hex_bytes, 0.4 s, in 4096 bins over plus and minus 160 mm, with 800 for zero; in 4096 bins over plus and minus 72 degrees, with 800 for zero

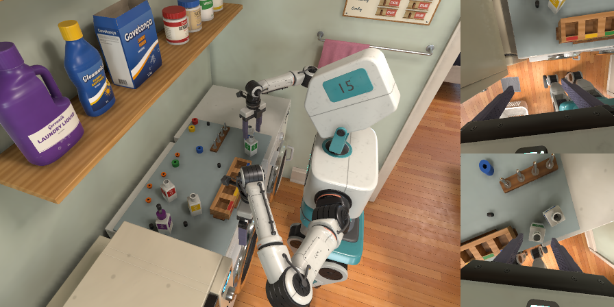R 95 966 1109, 0 100 0, 77 0 64, 75. L 51 882 530, 0 100 0, 33 0 95, 128. Base. Camera 1121, -1 71 71, 100 1 0

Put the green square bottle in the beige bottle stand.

7FF80092680080080769B800800800800800800000800800800
